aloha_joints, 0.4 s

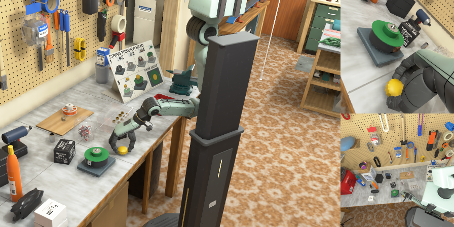R joints -85 -21 125 -16 -71 27, 148 345 29, 0 0 -100, 52 86 0, 41, tips 20 26 149, 31 86 150, 8 87 150, -13 52 68. Torso joints 840. Base. Camera -1136 1157 1128, 66 -56 -50, -60 -80 10
[-1.480, -0.362, 2.184, -0.283, -1.238, 0.465, 0.35, 0.020, 0.026, 0.149, 0.031, 0.086, 0.150, 0.008, 0.087, 0.150, -0.013, 0.052, 0.068, 0.840, 0.000, 0.000, 0.000]

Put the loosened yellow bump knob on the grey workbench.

[-1.480, -0.362, 2.147, -0.286, -1.205, 0.478, 0.22, 0.020, 0.033, 0.148, 0.031, 0.082, 0.150, 0.008, 0.083, 0.149, -0.013, 0.051, 0.068, 0.840, 0.000, 0.000, 0.000]
